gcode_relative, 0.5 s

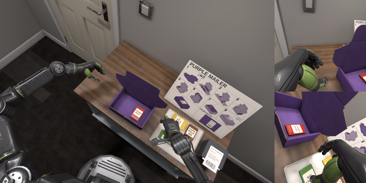R 454 -224 953, -1 -2 -100, 92 39 -2, 69, tips 15 5 125, 24 89 126, 7 89 125, -10 40 66, -22 39 60. L 594 213 1008, -3 -70 -71, -97 19 -15, 34, tips 15 -22 124, 21 -72 125, 4 -71 125, -12 -72 121, -27 -74 110. Base. Camera 219 -92 1810, 41 9 -91, 35 -93 7

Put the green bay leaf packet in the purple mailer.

T1 G91 G1 X-12.2 Y-35.8 Z-31.6 A0.1 B-1.5 C-29.4 S69.0
T2 G91 G1 X0.0 Y0.0 Z0.0 A0.0 B0.0 C0.0 S34.4
